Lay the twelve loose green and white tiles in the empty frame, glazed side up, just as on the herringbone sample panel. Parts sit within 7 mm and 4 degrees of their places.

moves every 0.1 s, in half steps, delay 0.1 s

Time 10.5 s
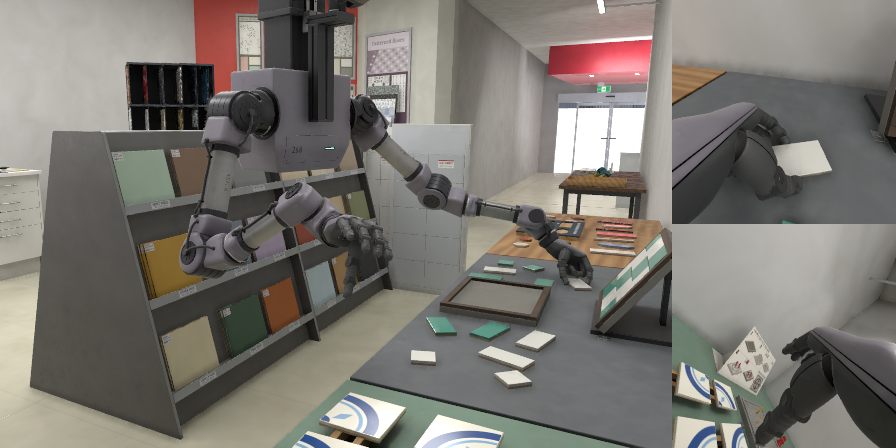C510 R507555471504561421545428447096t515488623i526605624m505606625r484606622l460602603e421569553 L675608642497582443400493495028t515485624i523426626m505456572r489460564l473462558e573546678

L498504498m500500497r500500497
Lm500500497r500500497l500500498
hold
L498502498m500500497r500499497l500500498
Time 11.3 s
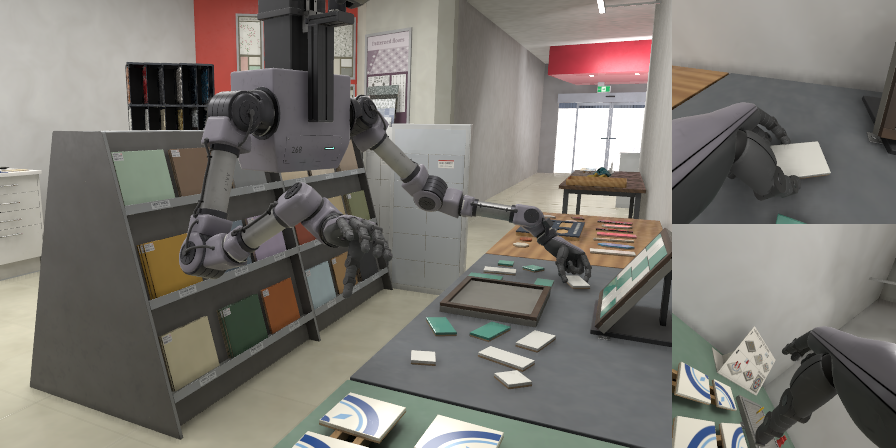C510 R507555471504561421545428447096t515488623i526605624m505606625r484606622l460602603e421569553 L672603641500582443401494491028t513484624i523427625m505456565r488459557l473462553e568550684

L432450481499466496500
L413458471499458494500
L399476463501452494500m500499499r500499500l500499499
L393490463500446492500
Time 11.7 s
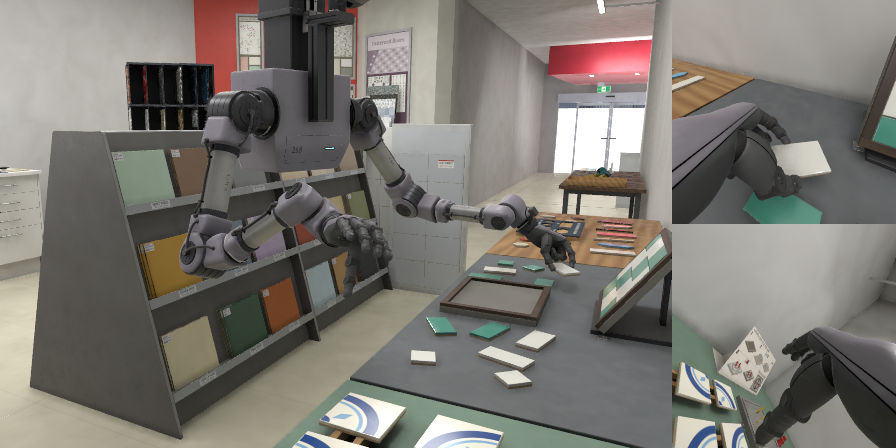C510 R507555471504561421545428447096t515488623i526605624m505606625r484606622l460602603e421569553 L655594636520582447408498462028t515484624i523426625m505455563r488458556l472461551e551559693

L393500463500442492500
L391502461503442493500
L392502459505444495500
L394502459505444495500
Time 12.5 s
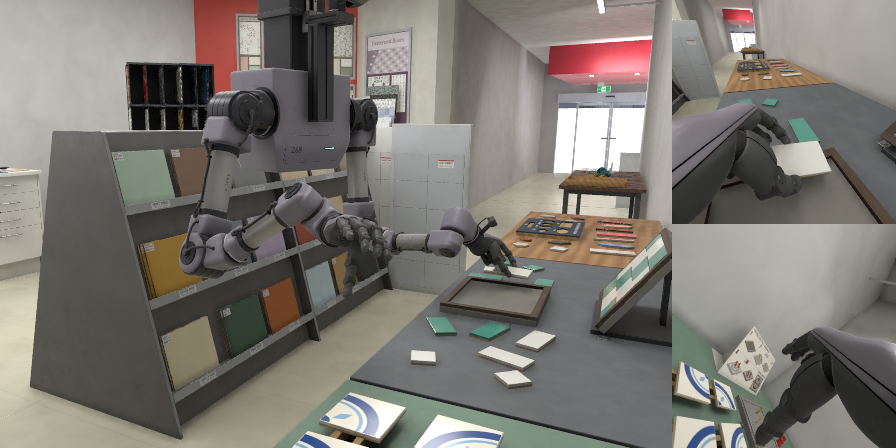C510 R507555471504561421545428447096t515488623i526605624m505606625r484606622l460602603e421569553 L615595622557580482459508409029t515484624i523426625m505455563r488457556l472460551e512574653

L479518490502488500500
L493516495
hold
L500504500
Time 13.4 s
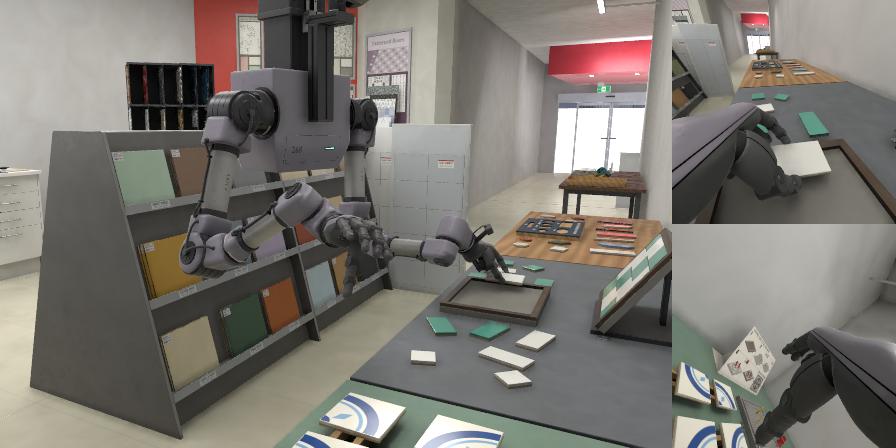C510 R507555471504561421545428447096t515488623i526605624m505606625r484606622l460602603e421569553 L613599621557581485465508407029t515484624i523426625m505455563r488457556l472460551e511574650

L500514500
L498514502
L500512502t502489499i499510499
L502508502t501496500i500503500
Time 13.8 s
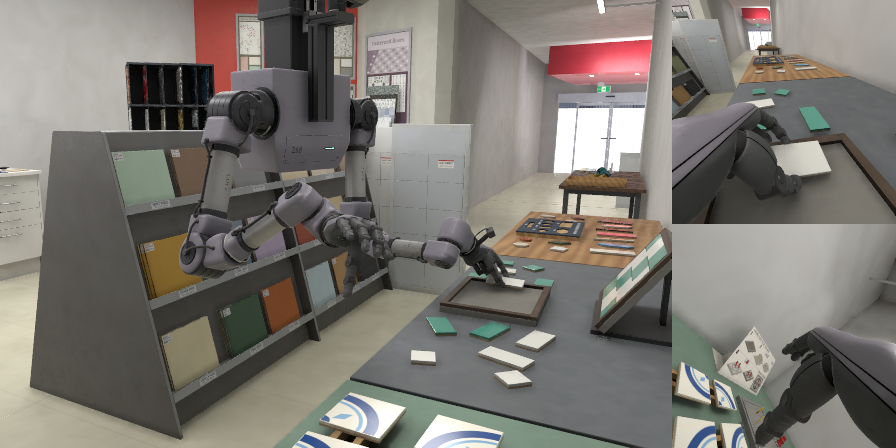C510 R507555471504561421545428447096t515488623i526605624m505606625r484606622l460602603e421569553 L613602621556582485466506406029t515484624i523426625m505455563r488457556l472460551e511574650

Lt500501500i500500499
L500500502i500500499
Lt500501500i500499500
Lt500501500
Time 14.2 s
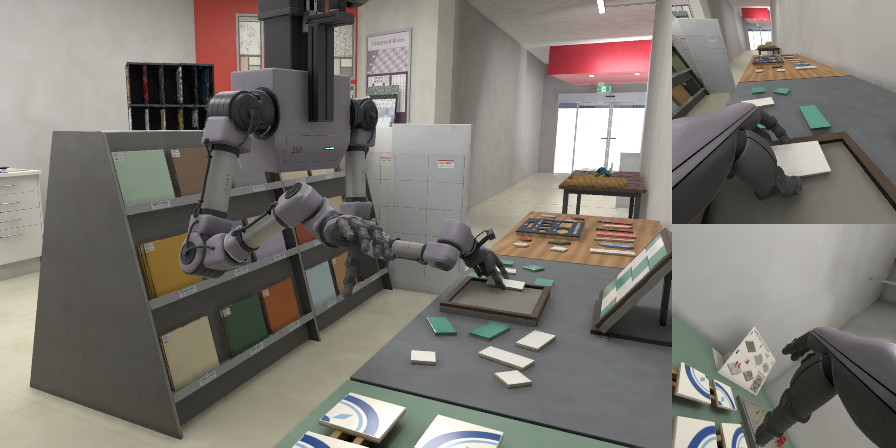C510 R507555471504561421545428447096t515488623i526605624m505606625r484606622l460602603e421569553 L613602621556582485466506406031t515486624i523425625m505455563r488457556l472460551e511574651

Lt500503500i500496500m500500501
Lt500506500i500493500m500501504r500501504l500501503
Li501493500m500502507r500501505l500501504
Lt500503500m500502508r500501505l500501504
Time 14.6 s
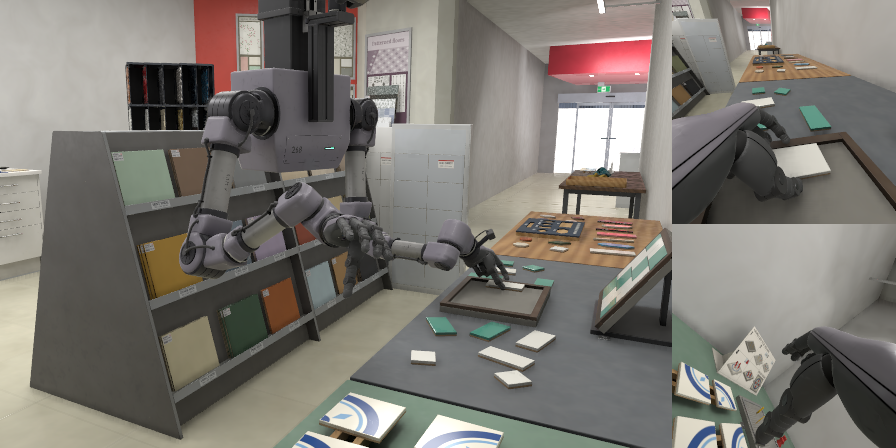C510 R507555471504561421545428447096t515488623i526605624m505606625r484606622l460602603e421569553 L613602621556582485465506406037t515490624i524419625m505455566r488458558l473461552e511574651

Lm500500506r500501505l500501505
L500490500m500500504r500501505l500501504
L500478500500500498500r500501504l500501503
L503464505l500500502
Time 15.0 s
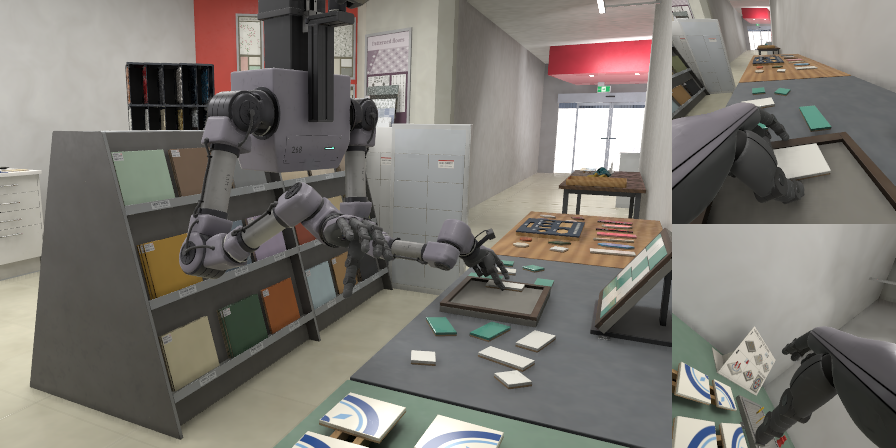C510 R507555471504561421545428447096t515488623i526605624m505606625r484606622l460602603e421569553 L613601621556582485465507406040t514492624i524417625m505457573r489459565l473462558e511574650

L507458515
L517466531498500500500
L526480550
L537490574498498502500
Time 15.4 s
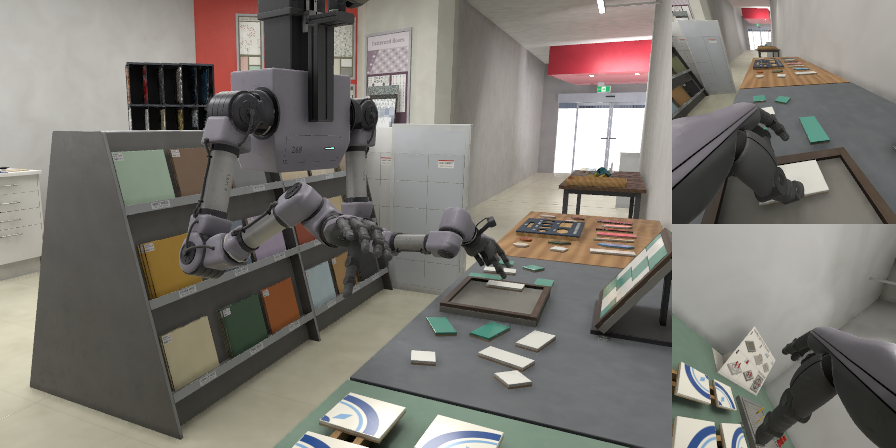C510 R507555471504561421545428447096t515488623i526605624m505606625r484606622l460602603e421569553 L616593626556581484465505406040t514492624i524417625m505457574r489460566l473462559e515574656

L548496592497496503500
L554498601494496501500
L555498604494498501500
L555498604497498503500
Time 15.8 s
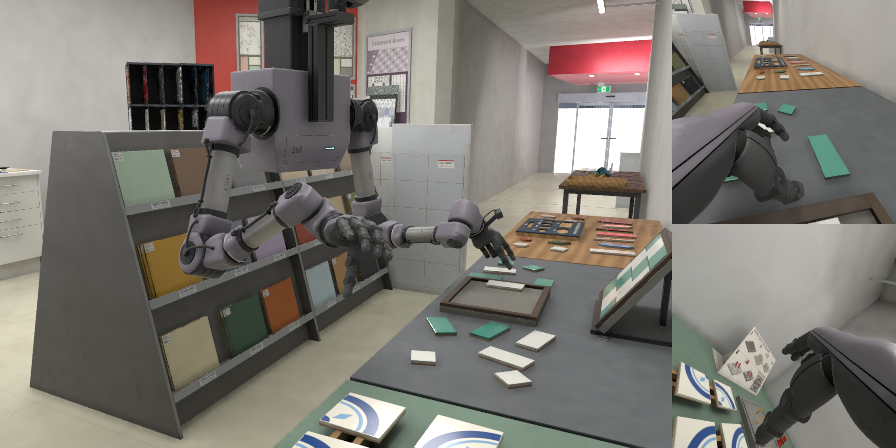C510 R507555471504561421545428447096t515488623i526605624m505606625r484606622l460602603e421569553 L626593646556581482467502406040t514492624i524417625m505457574r489460566l473462559e528571681

L557500604497496503500
L557500604495496503500
L554498603495498503500
L552498603497498503500
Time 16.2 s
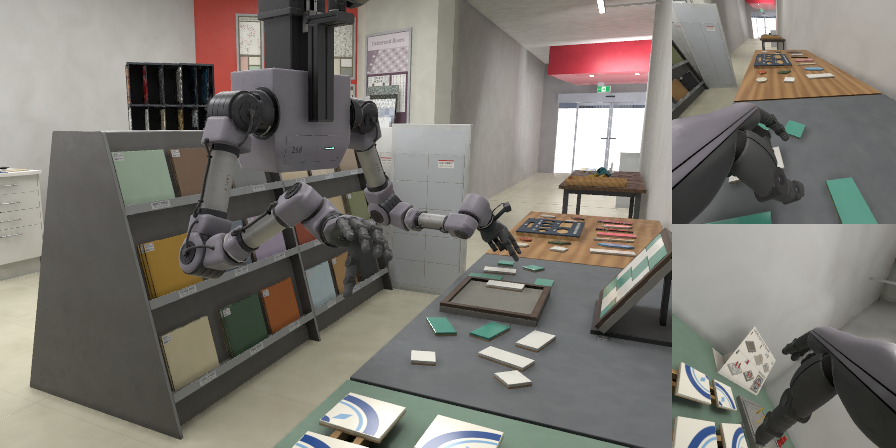C510 R507555471504561421545428447096t515488623i526605624m505606625r484606622l460602603e421569553 L638593669554582480469497405040t514492624i524417625m505457574r489460566l473462559e542555708

L551498599496498501500
L546498586496498501500
L536498570497498503500
L525500548
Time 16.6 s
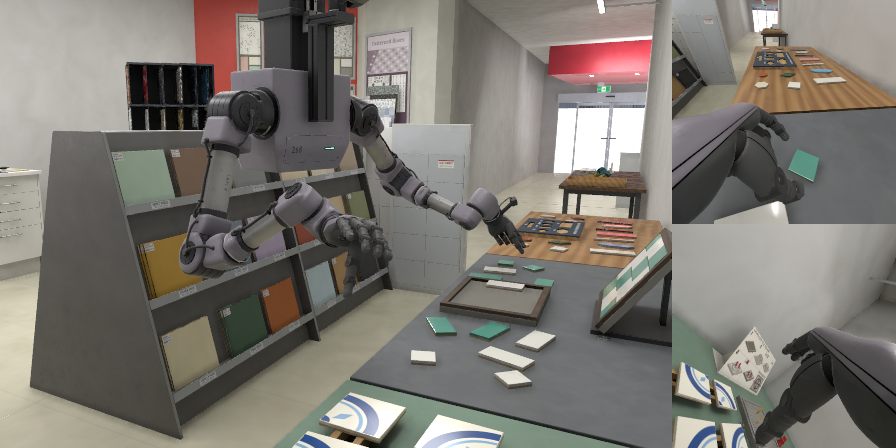C510 R507555471504561421545428447096t515488623i526605624m505606625r484606622l460602603e421569553 L649592689554582478470494405040t514492624i524417625m505457574r489460566l473462559e551536723

L515500529498498500500
L505500513
hold
hold
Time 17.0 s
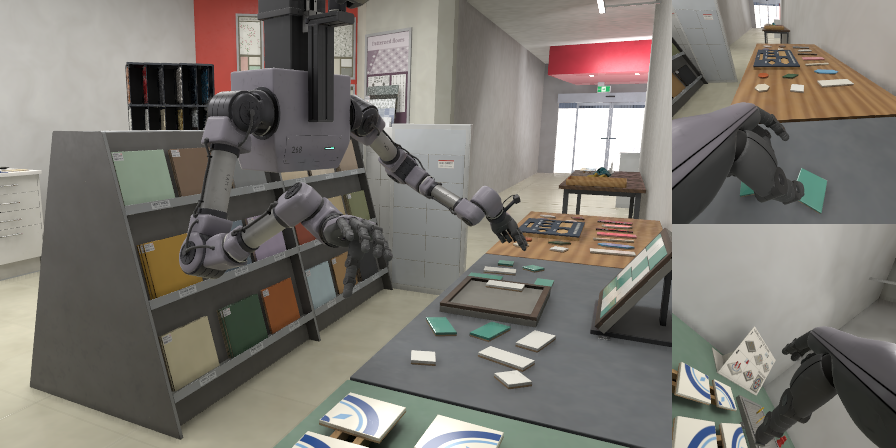C510 R507555471504561421545428447096t515488623i526605624m505606625r484606622l460602603e421569553 L652592694553582478471493404040t514492624i524417625m505457574r489460566l473462559e553531725

B499500500
B491498500
B476494500
B463490500
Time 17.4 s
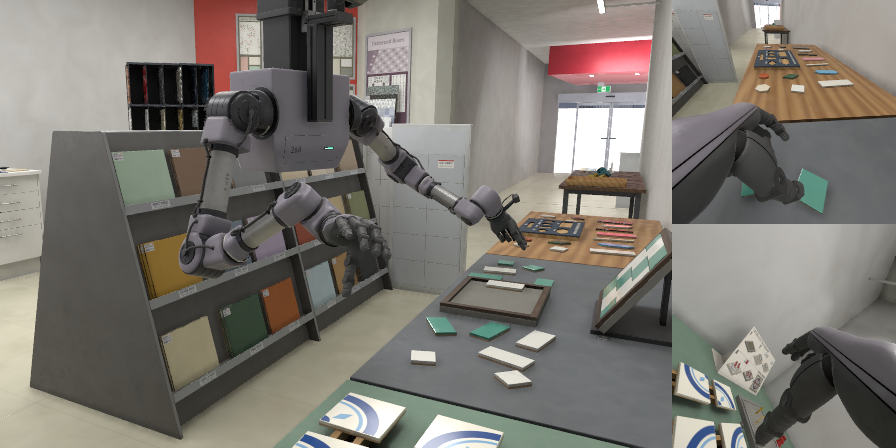C510 R504555473504561421545428447096t515488623i526605624m505606625r484606622l460602603e417569555 L649592696554581478471493404040t514492624i524417625m505457574r489460566l473462559e549531727

B458488500
B464489501
B478494501
hold
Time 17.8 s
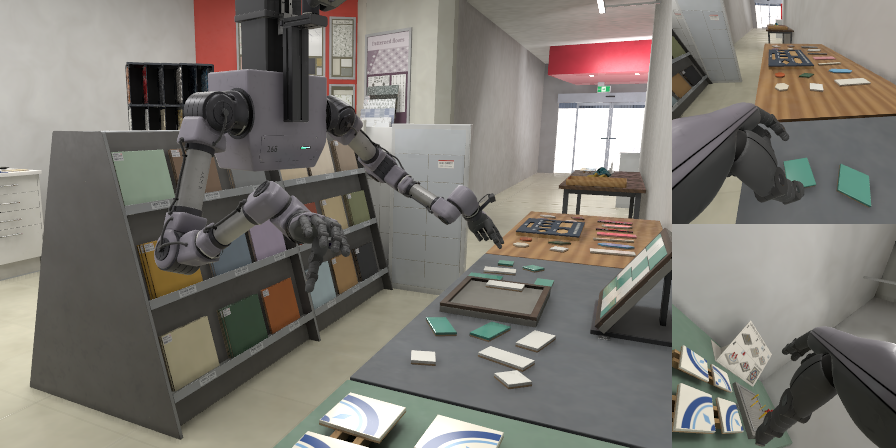C510 R489556480504561421545428447096t515488623i526605624m505606625r484606622l460602603e403569562 L632593704553582478472493404040t514492624i524417625m505457574r489460566l473462559e535531734

hold
hold
hold
hold
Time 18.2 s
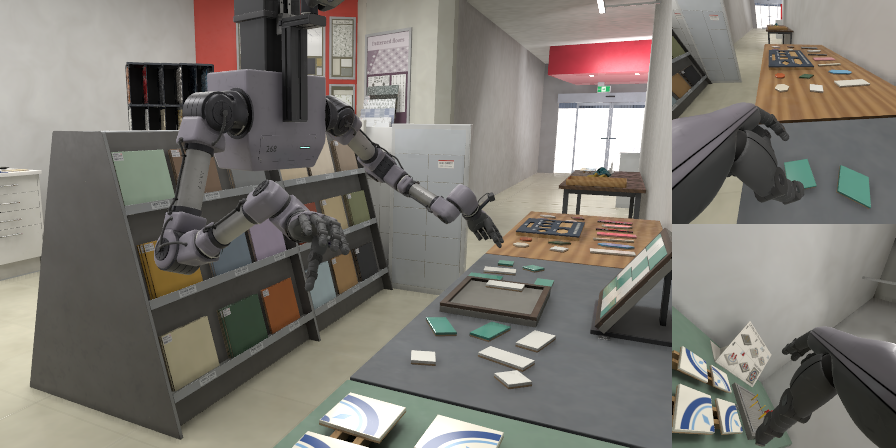C510 R490555480504561421545428447096t515488623i526605624m505606625r484606622l460602603e404569562 L634592704553582478472493404040t514492624i524417625m505457574r489460566l473462559e535531734

hold
hold
L504516499
L509534496
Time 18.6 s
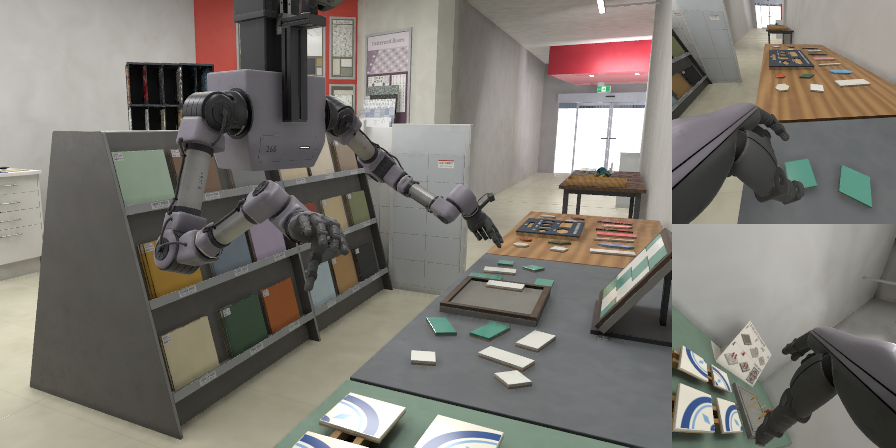C510 R490555480504561421545428447096t515488623i526605624m505606625r484606622l460602603e404569562 L634594704553582478472493404040t514492624i524417625m505457574r489460566l473462559e534534733

L511550493
L513554493i500502500
L515550493t501497500i500503500
L515536493
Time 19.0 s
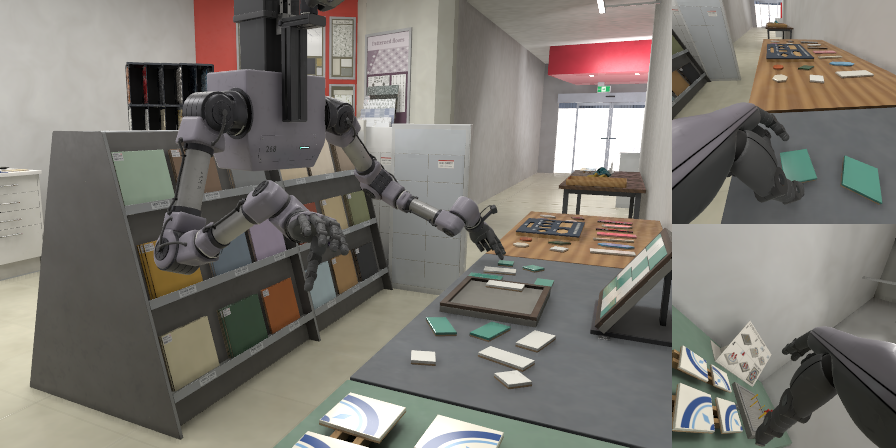C510 R490555480504561421545428447096t515488623i526605624m505606625r484606622l460602603e404569562 L637605702553582478471492404039t515491624i524418625m505457574r489460566l473462559e531548722

L511524495t500497500
L505516497t500499500i500503500
L504508499t500495500i499508500m500500498r500500498l500500498
L502506500t500499500i500502500m500500501r500501500l500501500
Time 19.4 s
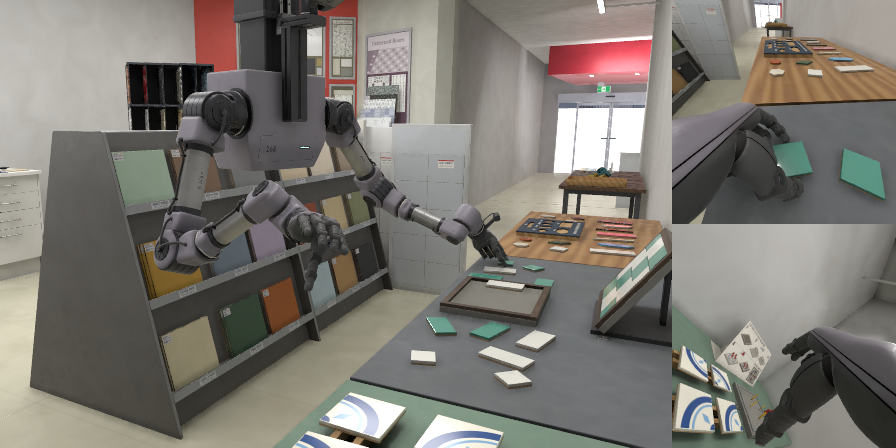C510 R490555480504561421545428447096t515488623i526605624m505606625r484606622l460602603e404569562 L639608701553582478471493404034t515488624i523422625m505457573r489460566l473462559e531551717

Lt500496500i500503500m500500501r500500501l500500501
Li500505500r500500501l500500501
Lt500496500i500504500
Lt500495500i500505500
Lt500496500i500503500
Lt500491499i500507499m500500498r500500498l500500498
L500502498t500487498i499512497m500500497r500500497
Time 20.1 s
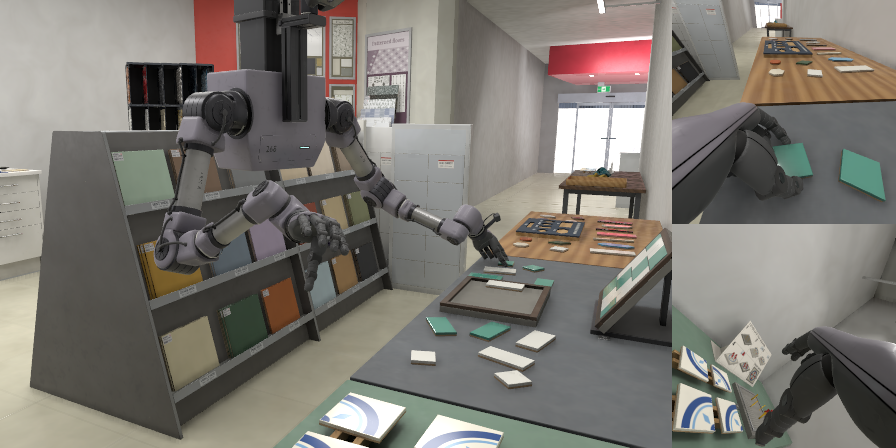C510 R490555480504561421545428447096t515488623i526605624m505606625r484606622l460602603e404569562 L639608701553582478471493404030t516486625i523426626m505457574r489460566l473462559e531551717

L499490496500498502500t500487498i499513497m500500497r500500497l500500497
L497474488t500486498i499514497m500500497r500500497
L497454470502500500500t502486498m500500497r500500497l500500498
L496444448504500499500m500500497r500500497l500500498
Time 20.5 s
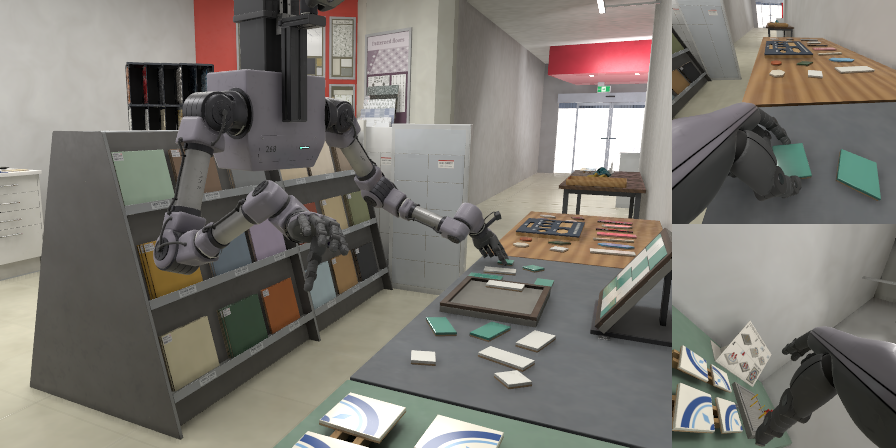C510 R490555480504561421545428447096t515488623i526605624m505606625r484606622l460602603e404569562 L639605699553582479472493404028t514485624i523427625m505457570r489460562l473462556e532550718

L494448419504502499500
L491460395504504499500m500500497r500499497l500499498
L488478384505504497500
L486492374505502497500m500500497r500499498l500499498
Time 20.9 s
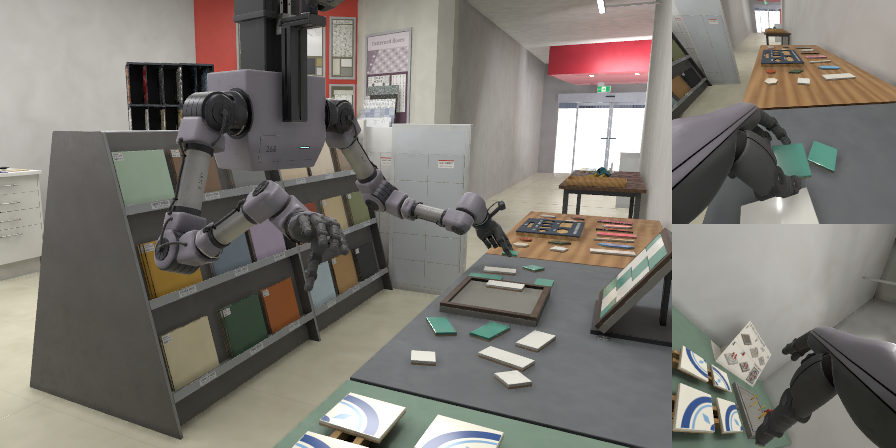C510 R490555480504561421545428447096t515488623i526605624m505606625r484606622l460602603e404569562 L637594681553582480471496405028t514485624i523427625m505457566r488459558l473462554e532559703

L487500370505502497500
L487502372505504497500t503486498m500499498r500499498l500499498
L488502374505504497500
L488502376505504497500
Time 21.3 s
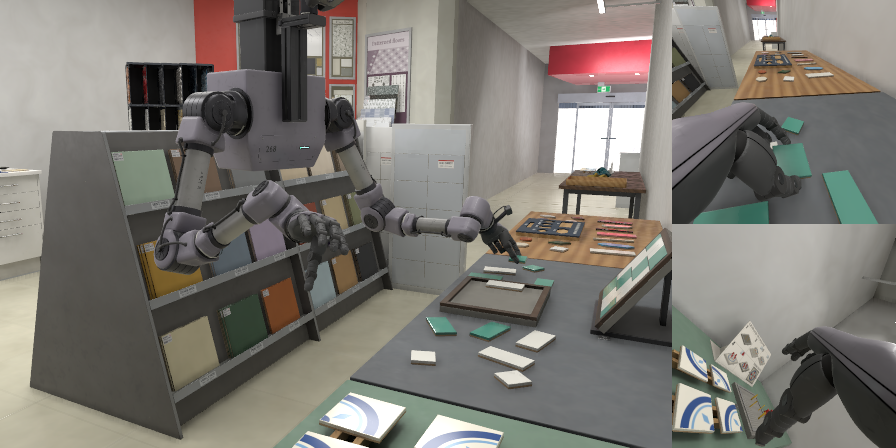C510 R490555480504561421545428447096t515488623i526605624m505606625r484606622l460602603e404569563 L634594654555582483469501405028t514485624i523427625m505456564r488458556l472461552e529567674

L488500376505504497500
L487500378505504497500
L489502388505504497500
L490504402
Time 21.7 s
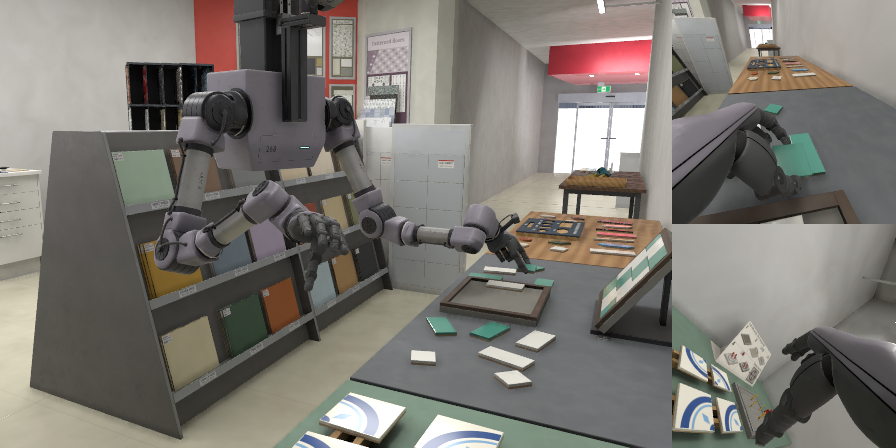C510 R490555480504561421545428447096t515488623i526605624m505606625r484606622l460602603e404569563 L631594627556581485466506406028t515485624i523427625m505456563r488458556l472460551e527565650

L492508428502502498500
L496514454502502498500
L497518478
L499514494
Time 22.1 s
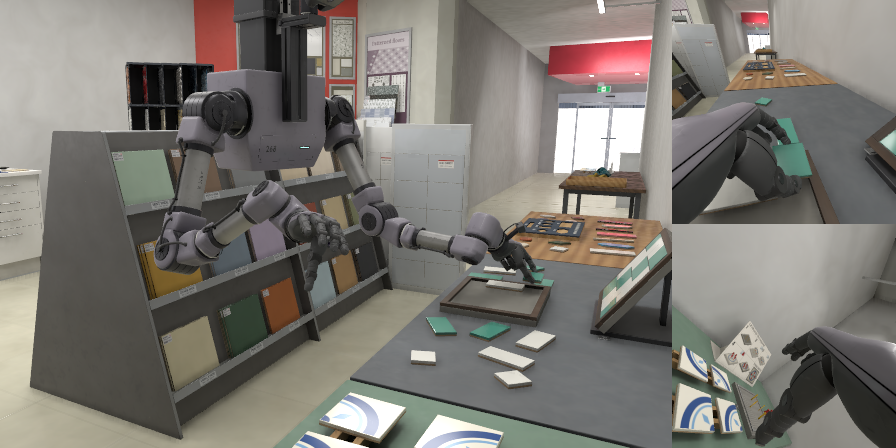C510 R490555480504561421545428447096t515488623i526605624m505606625r484606622l460602603e404569562 L630596613557581486465509407028t515485624i523427625m505456563r488458556l472460551e527562641

L500508500
hold
hold
hold
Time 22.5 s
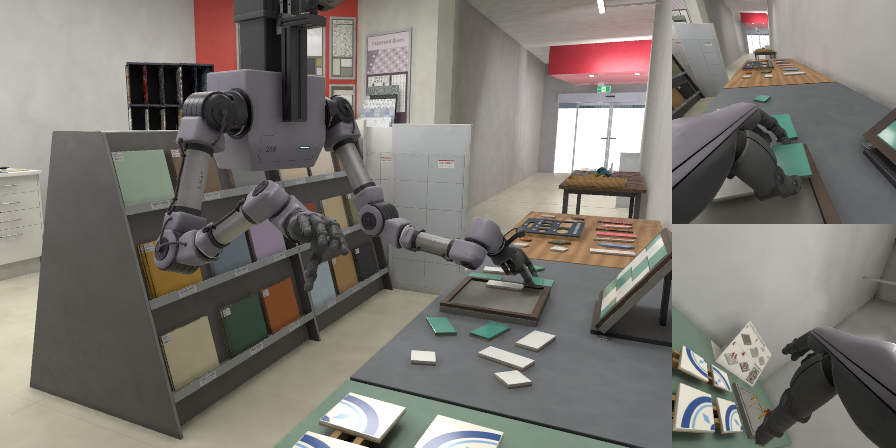C510 R490555480504561421545428447096t515488623i526605624m505606625r484606622l460602603e404569562 L630598612557581486465508407028t515485624i523427625m505456563r488458556l472460551e527562641

L498504498500498500500
L497508497500496500500
L497506497
L500504498
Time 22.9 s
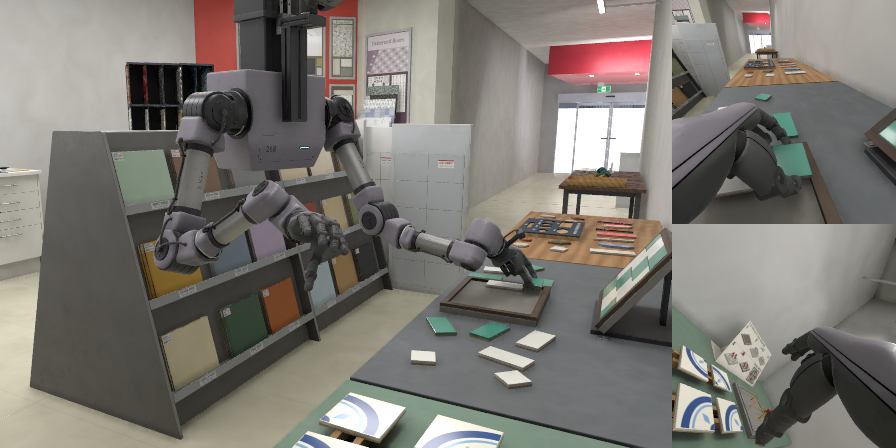C510 R490555480504561421545428447096t515488623i526605624m505606625r484606622l460602603e404569562 L630599612558581487466508406028t515485624i523427625m505456563r488458556l472460551e527562641

L500508500
L500512500
L500512502
L500510502t503490499i499511498r500499500l500499500
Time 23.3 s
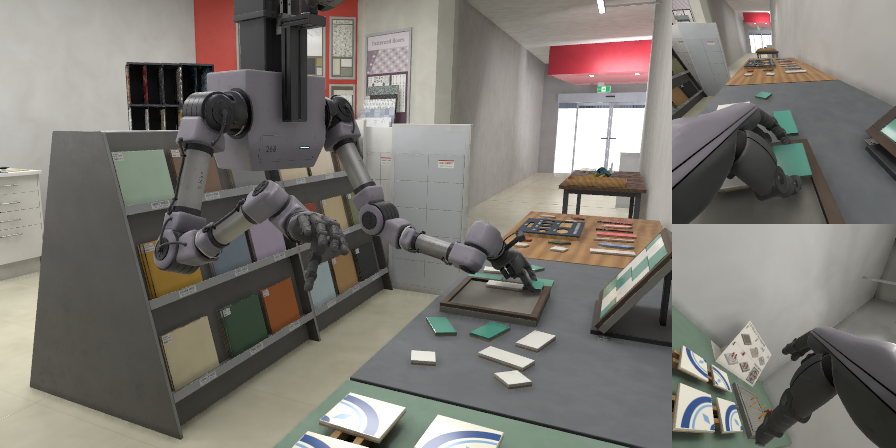C510 R490555480504561421545428447096t515488623i526605624m505606625r484606622l460602603e404569562 L630601612557581487466508406028t515485624i523427625m505456563r488458556l472460551e527562641

L500506502t501497500i500504500r500499500l500499500
L500504502t499500500i500499500r500501500l500501500
Lt499501500r500501500l500501500
Li500499500
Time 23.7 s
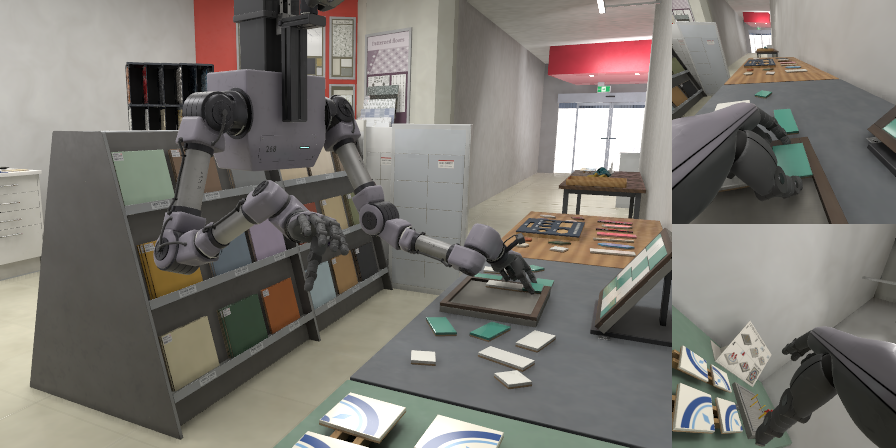C510 R490555480504561421545428447096t515488623i526605624m505606625r484606622l460602603e404569562 L630602612558581487466508406031t515486624i523425626m505456563r488458556l472461551e527562641

Lt500501500
Lt500503500i500498500
Lt500507500i501492500m500501503r500501503l500501502
Lt500509500i501492500m500500506r500501505l500501504
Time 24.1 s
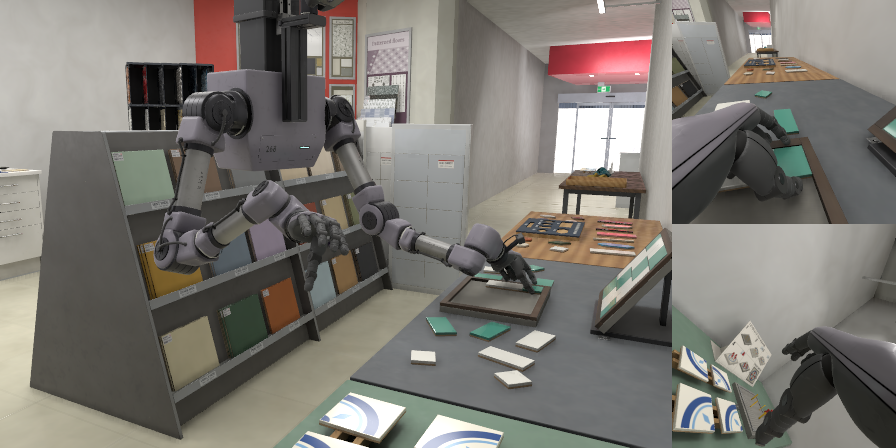C510 R490555480504561421545428447096t515488623i526605624m505606625r484606622l460602603e404569562 L630602612558581487466508406035t515489624i523422626m505456564r488458556l473461552e527562641

Lt500508500m500501507r500500507l500502505
L500498500m500500506r500501506l500501505
L500490502500500498500m500500505r500501505l500500504
L499478506t499499500
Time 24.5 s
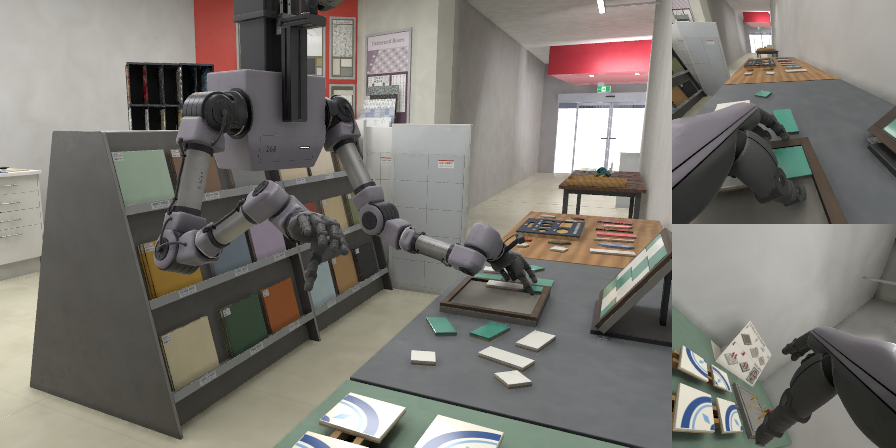C510 R490555480504561421545428447096t515488623i526605624m505606625r484606622l460602603e404569562 L630601612558580486466508406045t515496624i524416626m505456572r489460564l473462558e527562641

L497466523498498500500t500496500
L495462542496496501500t500495500l500500501
L491472570496496501500
L490486592495496503500
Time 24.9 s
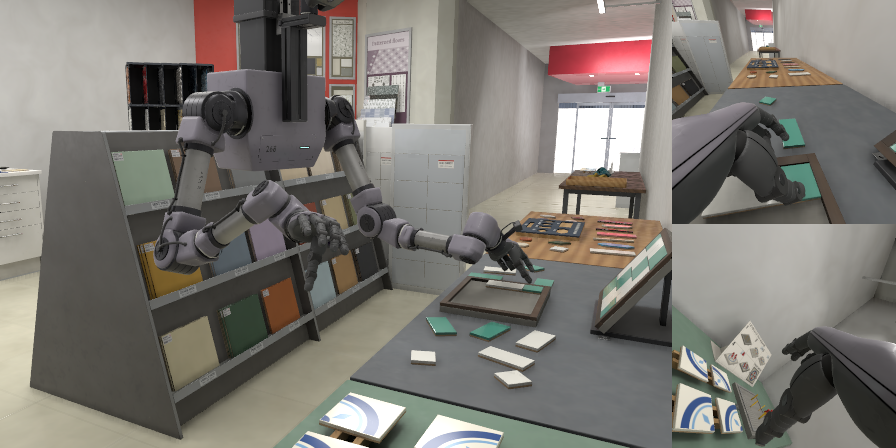C510 R490555480504561421545428447096t515488623i526605624m505606625r484606622l460602603e404569562 L629594621558580486468506405040t515492624i524416626m505456574r489460566l473462559e525565648

L486496610495494503500
L486498618495494503500
L485500622493494504500
L485500622493494504500
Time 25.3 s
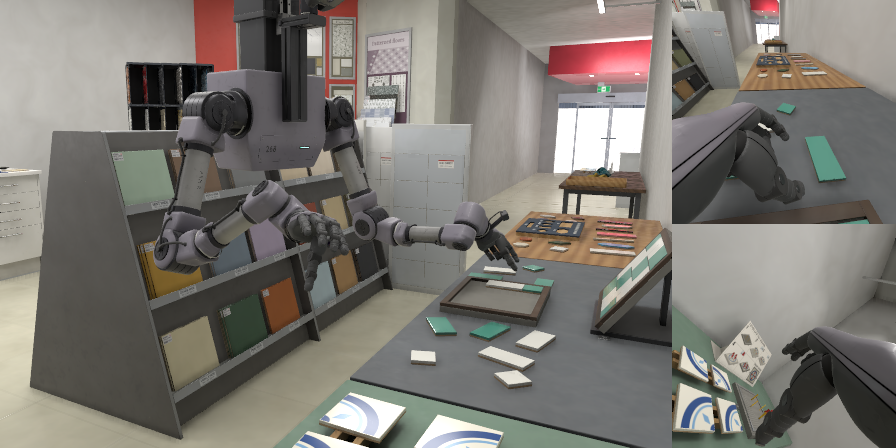C510 R490555480504561421545428447096t515488623i526605624m505606625r484606622l460602603e404569562 L625594646556581484472500404040t515491624i524416626m505456574r489460566l473462560e523570672

L485500622493494504500
L486502618495494503500
L489508603495494503500
L492514580497494503500
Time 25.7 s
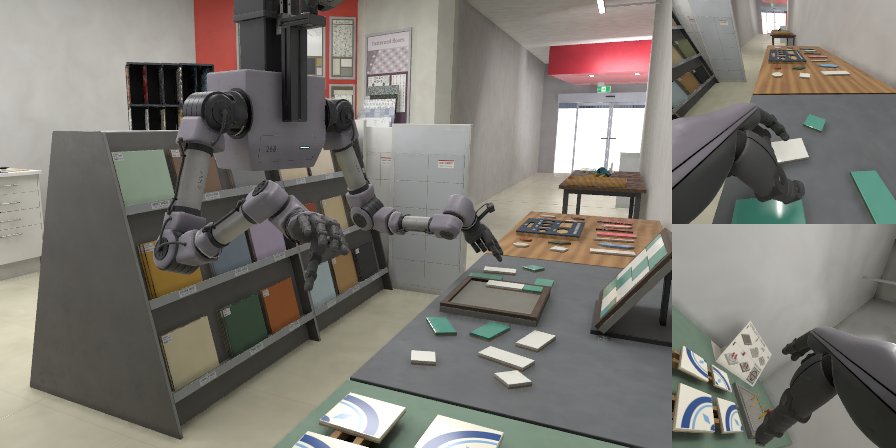C510 R490555480504561421545428447096t515488623i526605624m505606625r484606622l460602603e404569562 L622595671555581482476495403040t515491624i524416626m505456574r489460566l473462560e522564701

L494516555497496503500
L495514534
L498508517
hold
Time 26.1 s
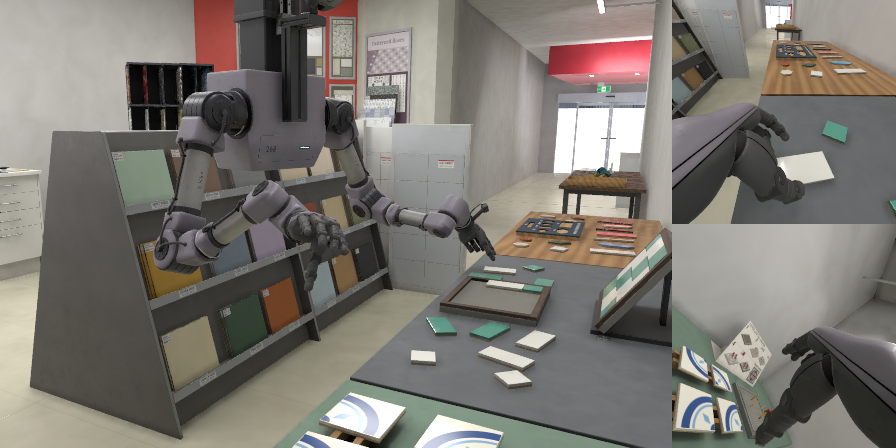C510 R490555480504561421545428447096t515488623i526605624m505606625r484606622l460602603e404569562 L621597680555582481478493403040t515491624i524416626m505456574r489460566l473462560e522560711

hold
hold
L511522493
L520544489t500501500i500501500
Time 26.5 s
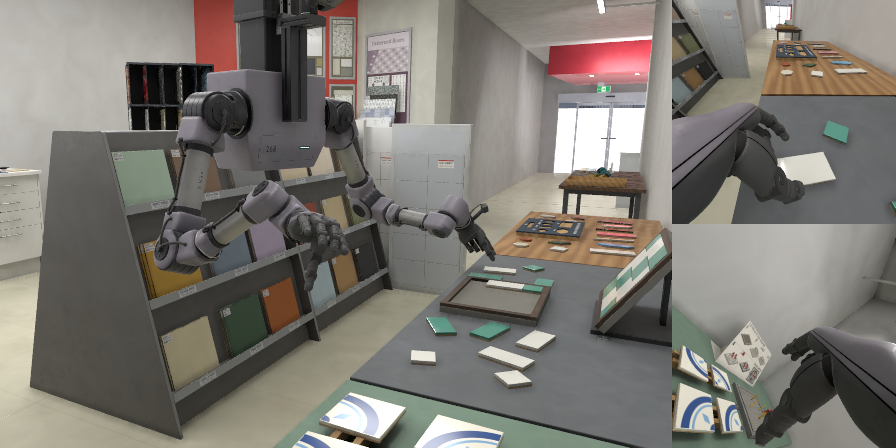C510 R490555480504561421545428447096t515488623i526605624m505606625r484606622l460602603e404569562 L622599679554582482478493403040t515491624i524416626m505456574r489460566l473462560e522561709

L522546489t500497500i500503500
L517538494
L512524497t500497500
L508514498t500498500i500504500
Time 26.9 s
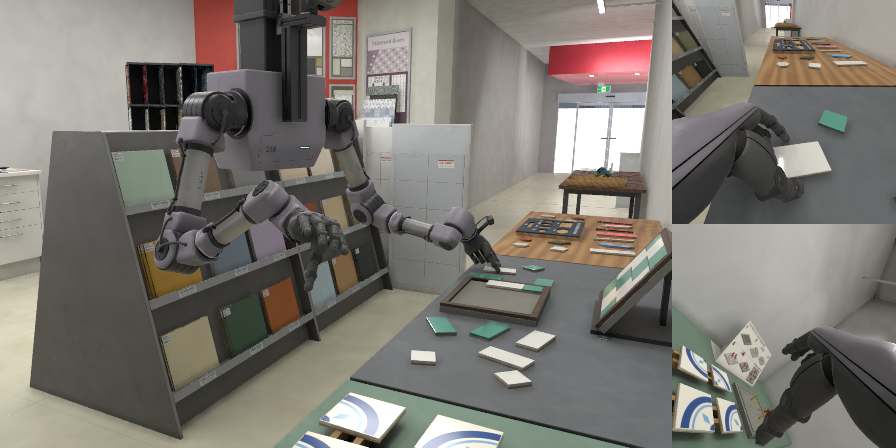C510 R490555480504561421545428447096t515488623i526605624m505606625r484606622l460602603e404569562 L626608678554582482478493403036t515489624i524419626m505456574r489460566l473462560e523564702

L504508499t500494500i499508499m500500498r500500498l500500498
L502504500t500499500i500502500m500500501r500500501l500501500
L500504500t500497500i500503500m500500501r500500501
Lt499496500i500499500l500500501
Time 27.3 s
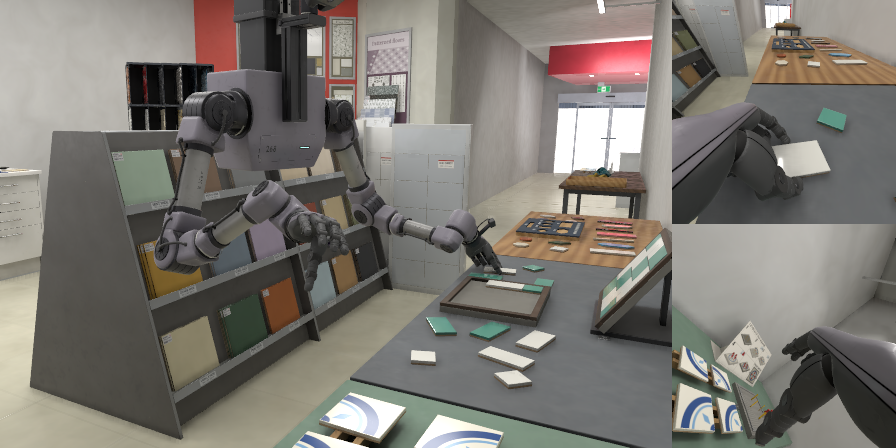C510 R490555480504561421545428447096t515488623i526605624m505606625r484606622l460602603e404569562 L627608677555582481478493403031t516486625i523424625m505456574r489460566l473463560e523564701

hold
Lt499495500
Lt499495500
hold
Lt499495500
Lt499494499
hold
Lt499498499
Lt500495499i500506499m500500499r500500499l500500499
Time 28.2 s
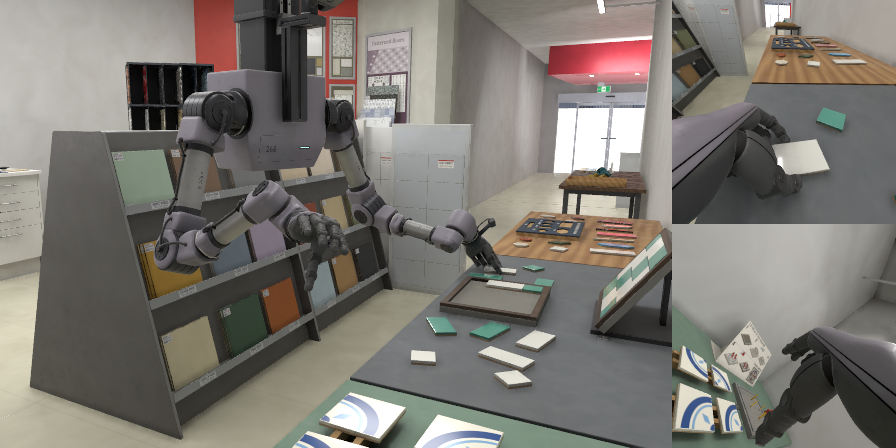C510 R490555480504561421545428447096t515488623i526605624m505606625r484606622l460602603e404569562 L627608677555582481478493403029t516484624i523423625m505456574r489460566l473462560e523564701

L498502500t500489499i499511499m500500497r500500497l500500497
L498492498502500502500t500486498i499513498
L498476492t500486498i499511498m500500497r500500497l500500497
L500456471502500500500t502486498i499513498m500500497r500500497l500500498
L499442449504502499500m500500497r500500497l500500498
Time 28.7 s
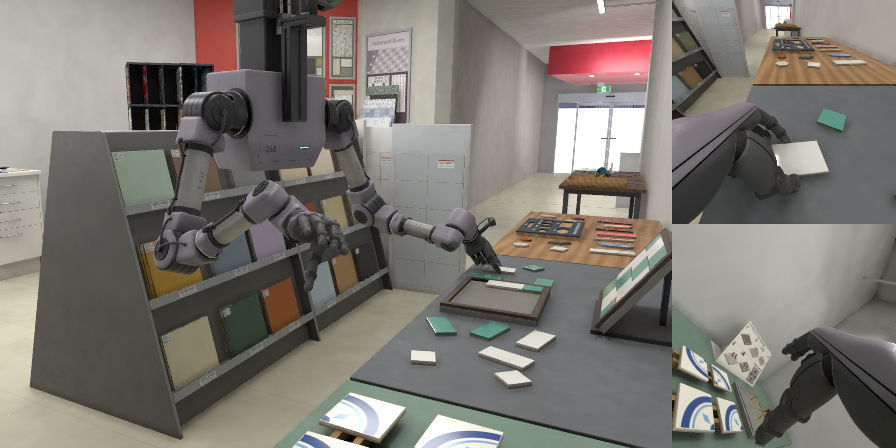C510 R490555480504561421545428447096t515488623i526605624m505606625r484606622l460602603e404569562 L626605676554582482478494403027t514482624i523425625m505456571r489460562l473462556e524564700

L496446421506504499500m500500497r500500497l500500498
L495458399506506499500
L494476382505506497500m500500497r500499497l500499498
L493494379507506496500
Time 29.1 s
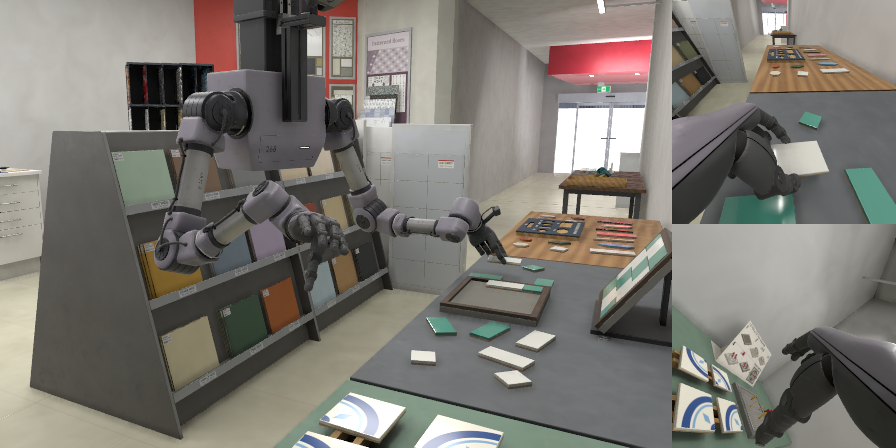C510 R490555480504561421545428447096t515488623i526605624m505606625r484606622l460602603e404569562 L625595658554582483475497403027t514482624i523425626m505456567r489460559l473462554e524569680

L491500373507508496500m500500497l500499498
L491500373505508497500m500500497r500499499
L491502373505508497500
L492502375505508497500t504486498m500499499r500499499l500499499
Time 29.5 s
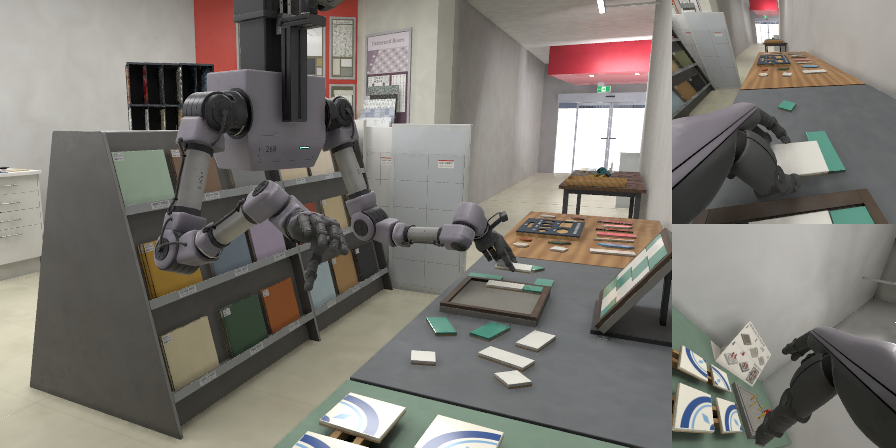C510 R490555480504561421545428447096t515488623i526605624m505606625r484606622l460602603e404569563 L624594630555582485470503405027t514482624i523425626m505456563r488458557l473461552e521568654

L493500387505506497500
L494502403505506497500
L496508429
L498514453502502498500
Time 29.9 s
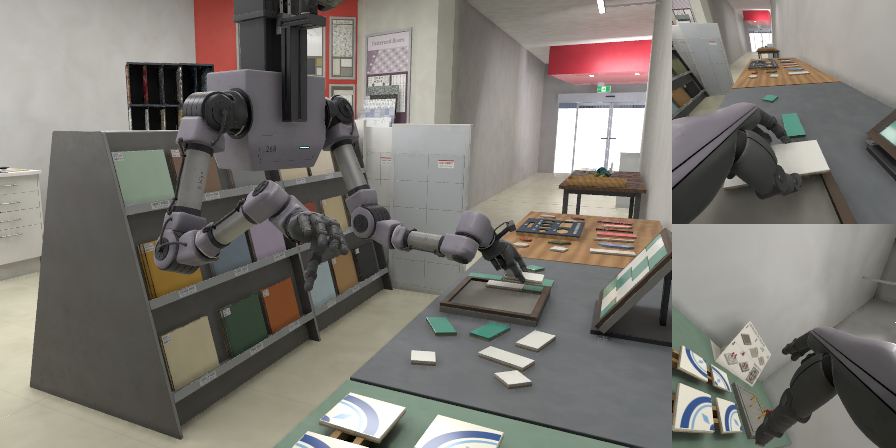C510 R490555480504561421545428447096t515488623i526605624m505606625r484606622l460602603e404569562 L622595607557581486465508407027t516482624i523425626m505455563r488458556l472460551e522562637

L499516476
L500516492500502500500
L500510500
Lt501487498r500499500l500499500
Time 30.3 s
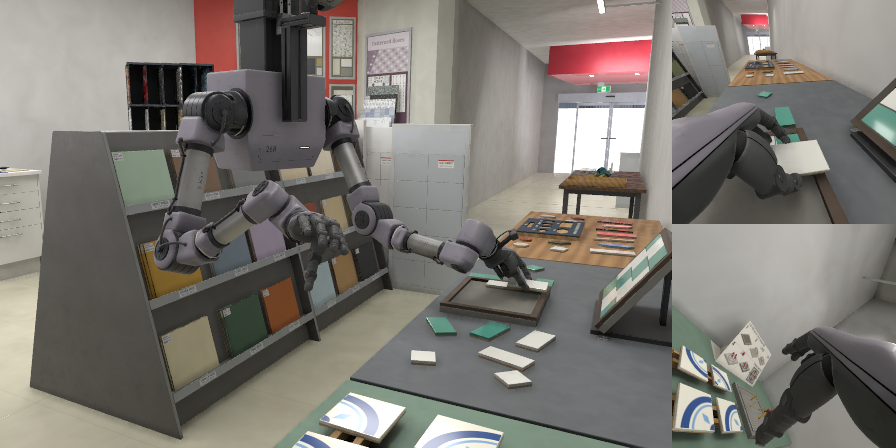C510 R490555480504561421545428447096t515488623i526605624m505606625r484606622l460602603e404569562 L622598602557581486465509407027t516482624i523425626m505455563r488458556l472460551e522561635

hold
hold
L490500502
L483502506498500500500
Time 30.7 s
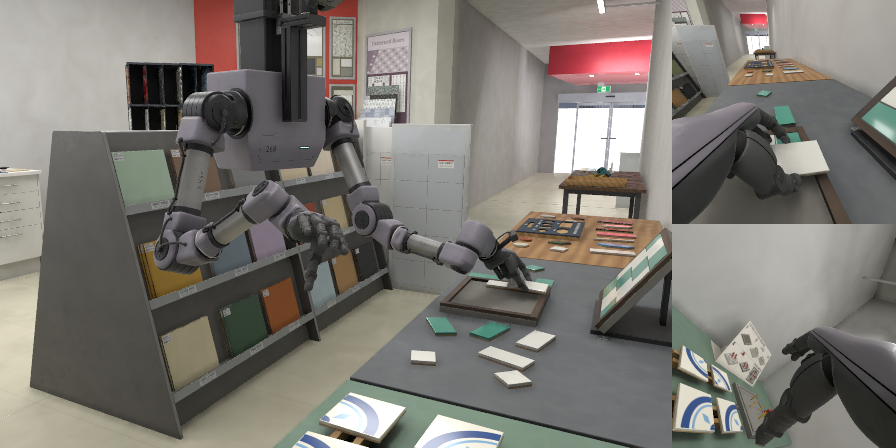C510 R490555480504561421545428447096t515488623i526605624m505606625r484606622l460602603e404569562 L622598602557581486465509407027t515482624i523425626m505455563r488457556l472459551e521562635

L481502504
L484502504
L490500502500498498500
L495502503
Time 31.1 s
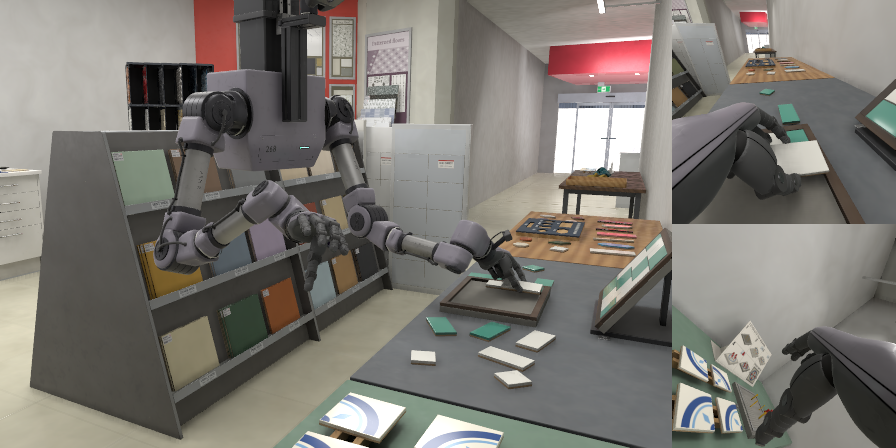C510 R490555480504561421545428447096t515488623i526605624m505606625r484606622l460602603e404569562 L618599603557581486465508407027t515482624i523425626m505455563r488457556l472459551e518563636

L498508500
L500514500
L502514500
L502510502t502490499i499510498
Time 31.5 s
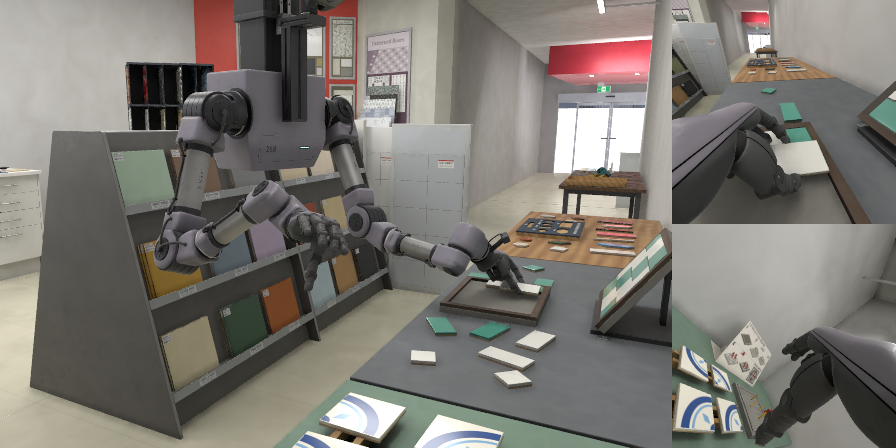C510 R490555480504561421545428447096t515488623i526605624m505606625r484606622l460602603e404569562 L618601603557581486465508407027t515482624i523425626m505455563r488457556l472459551e518563637

L502506502t501497500i500504500
L504504501t500501500i500499500
hold
Li500499500
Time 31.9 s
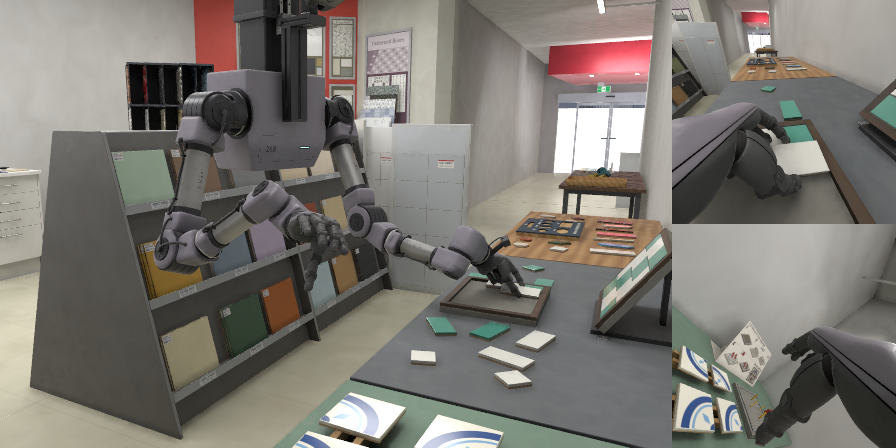C510 R490555480504561421545428447096t515488623i526605624m505606625r484606622l460602603e404569562 L618602604557581486465508407030t515484624i523423626m505455563r488457556l472459551e519563637

Lt500501500i500499500m500500501
Lt500504500i500496500m500501505r500502504l500502504
Lt500508500i501493500m500500506r500503507l500501504
Lt500506500m500500506r500503507l500501504
